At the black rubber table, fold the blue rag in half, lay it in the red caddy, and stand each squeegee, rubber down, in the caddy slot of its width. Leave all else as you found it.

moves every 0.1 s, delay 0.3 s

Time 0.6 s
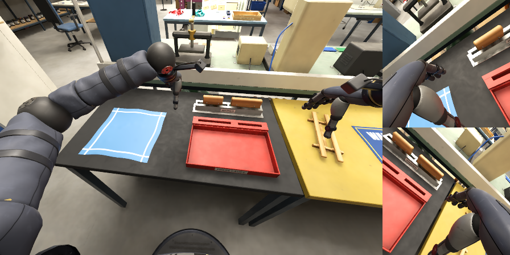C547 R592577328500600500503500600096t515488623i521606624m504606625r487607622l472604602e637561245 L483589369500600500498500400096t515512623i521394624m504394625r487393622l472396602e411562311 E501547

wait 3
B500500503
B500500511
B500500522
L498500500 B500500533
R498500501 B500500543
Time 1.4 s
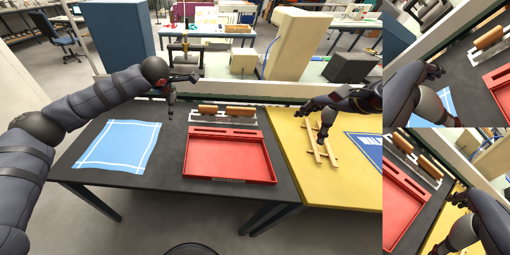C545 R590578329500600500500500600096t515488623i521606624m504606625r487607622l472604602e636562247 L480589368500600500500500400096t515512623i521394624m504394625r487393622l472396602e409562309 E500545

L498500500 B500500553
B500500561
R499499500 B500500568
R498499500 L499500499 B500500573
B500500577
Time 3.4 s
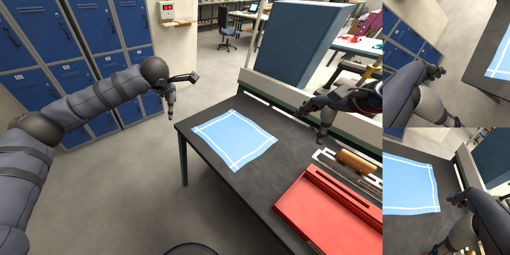C545 R589578329500600500500500600096t515488623i521606624m504606625r487607622l472604602e636563248 L479590368500600500500500400096t515512623i521394624m504394625r487393622l472396602e409562309 E500545

B541500499
B549500499
B549500499
B540500499
B524500499
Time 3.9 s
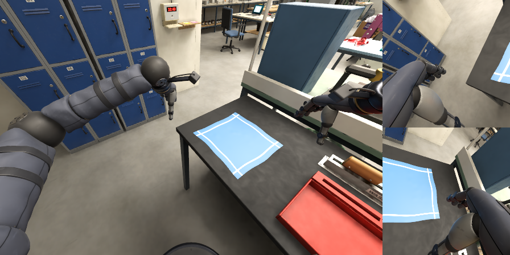C545 R589578330500600501500499600096t515488623i521606624m504606625r487607622l472604602e636562249 L480589368500600501500501400096t515512623i521394624m504394625r487393622l472396602e409563310 E500545

B508500498
B500500492
B498500482
B499500471
R502502502 L502502502 B500500461
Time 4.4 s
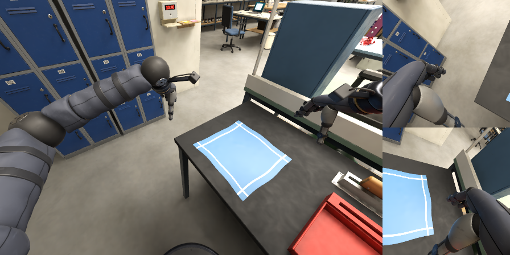C545 R589578329500600500500500600096t515488623i521606624m504606625r487607622l472604602e636562246 L480590367500600499500499400096t515512623i521394624m504394625r487393622l472396602e409562308 E500545

R502501500 L502501501 B501500452
L502499499 B500500444
B500500437
B500500431
R501500500 B500500426
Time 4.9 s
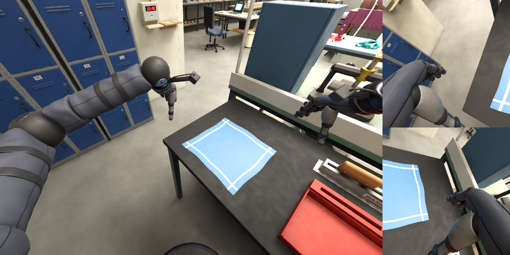C545 R590578329500600500500500600096t515488623i521606624m504606625r487607622l472604602e636562246 L480590368500600500500500400096t515512623i521394624m504394625r487393622l472396602e409562308 E500545

L501501501 B500500422
B500500419
B500500417
L500499499 B500500417
B500500418
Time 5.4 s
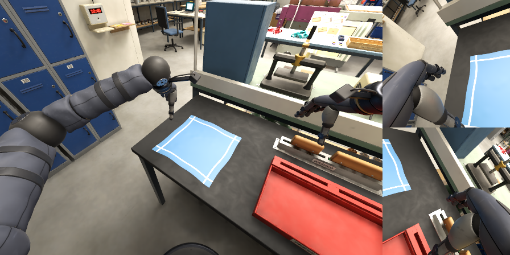C545 R590578329500600500500500600096t515488623i521606624m504606625r487607622l472604602e636561246 L480590368500600500500500400096t515512623i521394624m504394625r487393622l472396602e409562309 E500545

B500500421
B500500425
B500500431
L499500500 B500500437
B500500444
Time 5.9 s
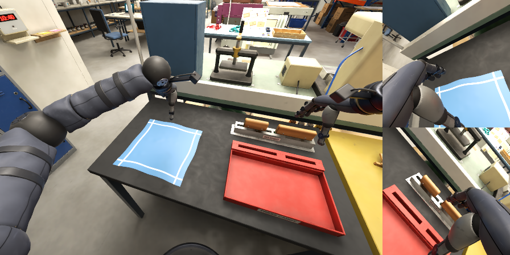C545 R590578329500600500500500600096t515488623i521606624m504606625r487607622l472604602e636561246 L480589368500600500500500400096t515512623i521394624m504394625r487393622l472396602e409562309 E500545

L498500500 B500500452
B500500462
B500500471
R498500501 B500500481
L498500500 B500500491
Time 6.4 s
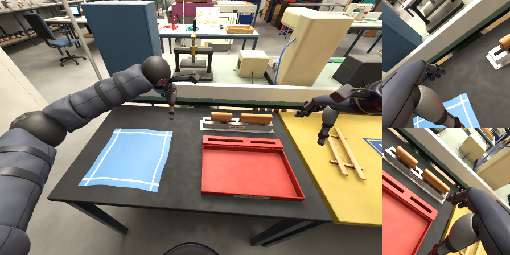C545 R590578329500600500500500600096t515488623i521606624m504606625r487607622l472604602e636561246 L480589368500600500500500400096t515512623i521394624m504394625r487393622l472396602e409562309 E500545

hold
R499499500
hold
hold
hold
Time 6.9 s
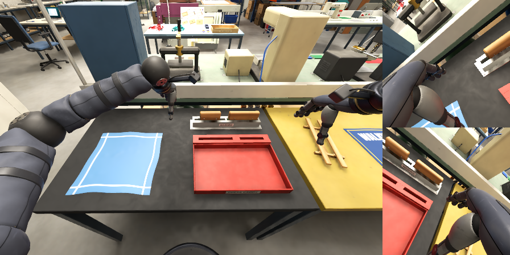C545 R590578329500600500500500600096t515488623i521606624m504606625r487607622l472604602e636562247 L480589368500600500500500400096t515512623i521394624m504394625r487393622l472396602e409562309 E500545

R500501500 L500501500
R500506500e500507500 L500507500e500507500
R500515500e500515500 L500515500e500515500
R500523500e500520499 L500522500e500522500
R500527500e501519496 L500526500e499524499
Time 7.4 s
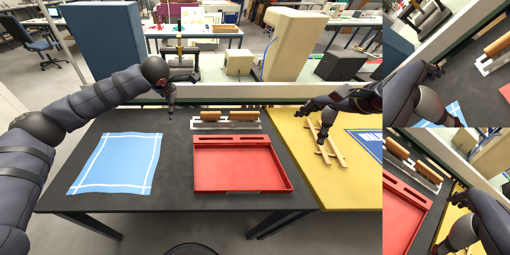C545 R590578329500600500500500600096t515488623i521606624m504606625r487607622l472604602e636562247 L480590368500600500500500400096t515512623i521394624m504394625r487393622l472396602e409563309 E500545

R500523500e501519498 L500524500e499522500
R500521499e500521500 L500522500e500522500
R500521499e500523500 L500521500e500523500
R500522500e500524501 L500521500e500522500
R500516501e499526505 L500516500e500519501
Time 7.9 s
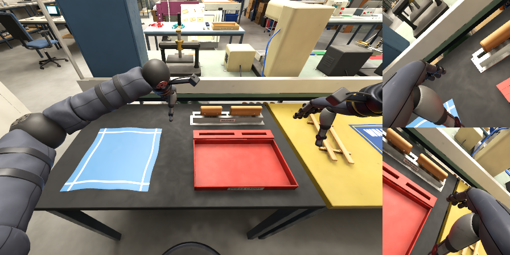C545 R590580329500600500500500600096t515488623i521606624m504606625r487607622l472604602e636561246 L480591368500600500500500400096t515512623i521394624m504394625r487393622l472396602e409563309 E500545

R499508500e500517503 L499508500
hold
hold
L500501499
hold
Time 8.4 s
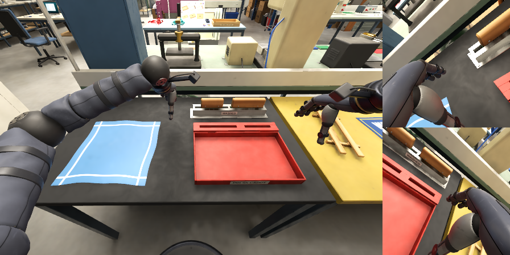C545 R590578329500600500500500600096t515488623i521606624m504606625r487607622l472604602e636562247 L480589368500600500500500400096t515512623i521394624m504394625r487393622l472396602e409562309 E500545

hold
hold
Li501500500m501500500r500516501l500505502
Li502500500r500543492l502529507
Li502500500m502500500r502562465l506558491
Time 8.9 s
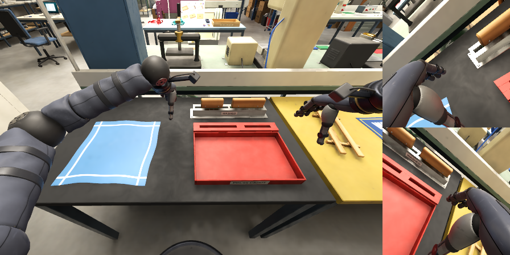C545 R589578329500600500500500600096t515488623i521606624m504606625r487607622l472604602e636562247 L480589368500600500500500400096t515512623i521394624m504394625r487393622l472396602e409562309 E500545

Lr503548448l507558463
Ll505533455
Ll501507467
Lr500500495l500500489
Lr500499495l500500495
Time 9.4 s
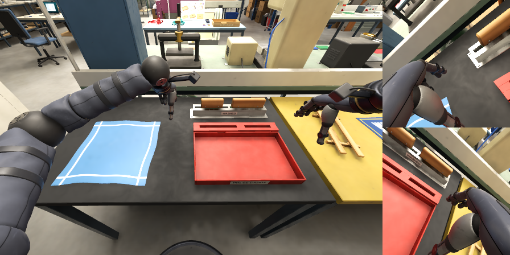C545 R589578329500600500500500600096t515488623i521606624m504606625r487607622l472604602e636562247 L480589368500600500500500400096t515512623i523394624m506394625r489457589l478454594e409562309 E500545

Lr500499496
Ri501500500m501500500r500484501l500495502 Lr500500498
Ri502500500r500456492l502471507 Lr500500499
Ri502500500m502500500r502438465l506442491
Rr503452448l507442463
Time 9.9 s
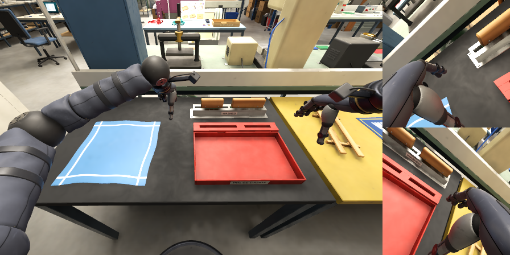C545 R589578329500600500500500600096t515488623i521606624m504606625r487607622l472604602e636562247 L480589368500600500500500400096t515512623i523394624m506394625r490460567l478461560e409562309 E500545

Rr502479458l505467455
Rl501493467
Rr500500495l500500489
Rt500502501i501496501m500498500r500500495l500500495 L499500500t500498501i501504501m500502500
R500503500t500505501i501493501m500495500 L491501497t500495501i501507501m500505500
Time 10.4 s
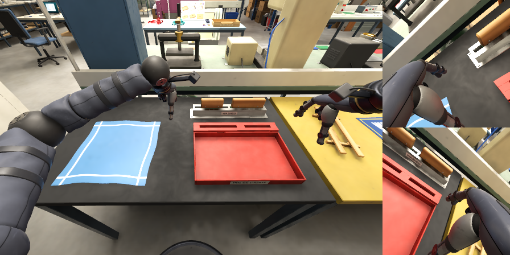C545 R589578329500600500500500600096t515488623i523606624m506606625r490540574l479538573e636562247 L480589368500600500500500400096t515512623i523394624m506394625r490460566l478461560e409562309 E500545

R500506500t500504501i500494501 L479503494t500496501i500506501
R500509499t500505501m500495500 L465506491t500495501m500505500
R499512499t500504501i500499500m500499500 L455508488t500494501i500502500m500502500
R499514500t500510502i500496501m500497501r500501499l501501499 L449509486t500498500i500501500m500502500
R500515500t500501500i500499500m500499500r500501500l501500500 L447509486500501500500t500496501i500502500m500502500
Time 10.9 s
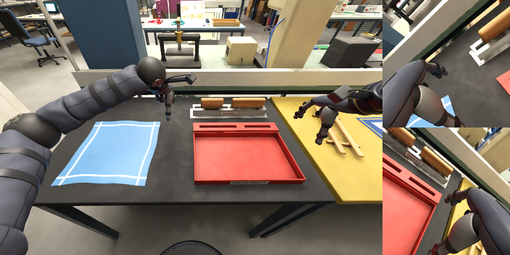C545 R589579329500600500500500600094t515492624i524599625m506602625r490540566l478539560e636562247 L476590367500600500500500400094t515508624i524401625m506398625r490460566l478461560e405563307 E500545

R500515500t500505501i500498501m500496500r500500499l501500499 L447509486t500501500i500499500e460500463
R500515500501501500500t500509501i500496501m500494500r500500497l500500497 L447509486e462498460
R499515500t500497499i500502499m501500500r500500501l500500501 L447510486500500500500e465496458
R499514499i500503499m500502500l500500501 L447509486
R498513500r500500502 L448509486
